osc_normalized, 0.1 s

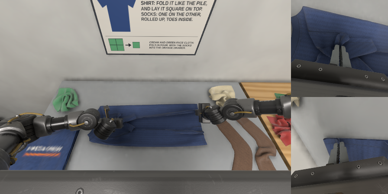R 508 -336 848, 54 -1 -84, -84 1 -54, 4. L 446 178 860, 58 0 -81, -1 -100 0, 5. Base. Head 0 54. Camera 123 0 1551, 58 0 -81, 0 -100 0

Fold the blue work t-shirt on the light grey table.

[0.000, 0.000, 0.000, 0.000, 0.000, 0.000, 0.88, 0.000, 0.000, 0.000, 0.000, 0.000, 0.000, 0.88, 0.000, 0.000, 0.000, 0.000, 0.000]
